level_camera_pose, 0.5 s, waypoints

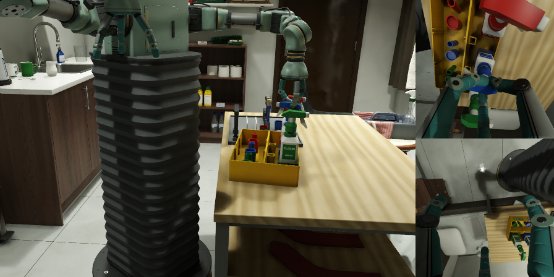R -211 87 963, 0 100 0, 66 0 75, 142, tips 0 -82 147, 71 41 147, -71 41 147. L 304 289 1279, 1 100 -1, 85 0 53, 12, tips 0 13 142, 8 5 138, -16 -13 144. Base. Camera 525, 0 31 95, 100 -1 0
R447522491500600500566500575142t500500500i500500500m500500500 L576572570501600499585500553012t500500500i500500500m500500500 B500500500

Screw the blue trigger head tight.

R447522491500600500566500576142 L577573569500600500581500441012t500480488i477492489m530530473
